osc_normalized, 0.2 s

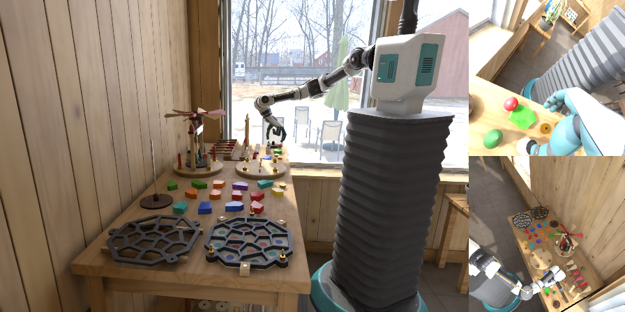R 230 -569 95, 8 -3 -100, -73 68 -8, 67, tips 15 6 124, 24 88 125, 6 88 125, -10 41 66, -21 39 59. Base. Camera 1102 867 489, -38 -88 -29, -92 39 0

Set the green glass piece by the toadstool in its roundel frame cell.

[-0.093, -0.025, -0.033, 0.038, 0.070, 0.024, -0.41, 0.000, 0.000, 0.000, 0.000, 0.000, 0.000, 0.000, 0.000, 0.000, 0.000, 0.000, 0.000, 0.000, 0.000, 0.000, 0.000, 0.000, 0.000]
